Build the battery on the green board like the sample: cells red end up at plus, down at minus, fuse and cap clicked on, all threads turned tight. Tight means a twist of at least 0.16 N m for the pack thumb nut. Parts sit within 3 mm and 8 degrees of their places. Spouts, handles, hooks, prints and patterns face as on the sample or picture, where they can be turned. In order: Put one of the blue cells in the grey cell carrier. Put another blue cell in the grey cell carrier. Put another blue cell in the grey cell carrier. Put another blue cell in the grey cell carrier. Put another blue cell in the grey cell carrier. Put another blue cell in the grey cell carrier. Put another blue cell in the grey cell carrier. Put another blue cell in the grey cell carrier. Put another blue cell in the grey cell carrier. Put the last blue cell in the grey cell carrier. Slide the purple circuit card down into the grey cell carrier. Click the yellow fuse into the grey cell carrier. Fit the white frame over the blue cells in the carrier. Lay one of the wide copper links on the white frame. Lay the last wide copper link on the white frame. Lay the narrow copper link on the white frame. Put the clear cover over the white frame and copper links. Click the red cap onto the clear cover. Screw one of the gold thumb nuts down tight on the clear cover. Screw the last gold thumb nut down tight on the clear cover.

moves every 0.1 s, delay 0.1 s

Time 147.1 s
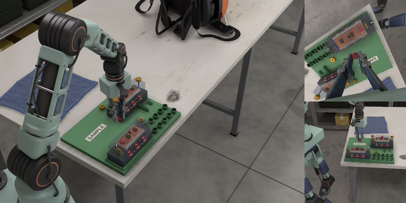C541 R470764527500600500426500433018e447637464

R519495481500486500500
R515500485499489500500
R508501492499494500500
R502501498
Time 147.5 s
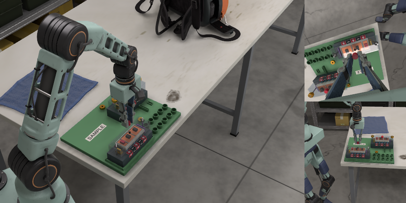C541 R478761519500600500442500419018e448635458

hold
hold
R500513500
R500524500
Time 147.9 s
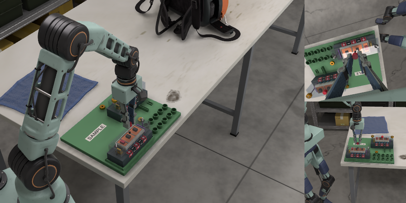C541 R479761518500600500443500418018e449635458

R500523501
R500515500
R499511499
R500511499
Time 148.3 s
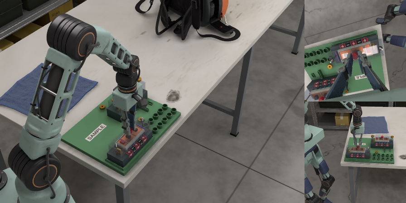C541 R479769519500600500443500418018e452638462

R501510501
R501512501
hold
hold
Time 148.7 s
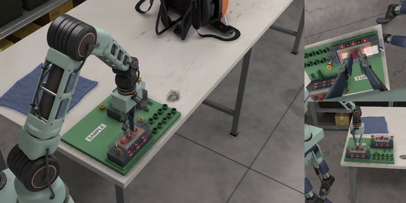C541 R479771518500600500443500418018e453639463

R500507500
R500502500500500500510
R500501500500500500506
hold
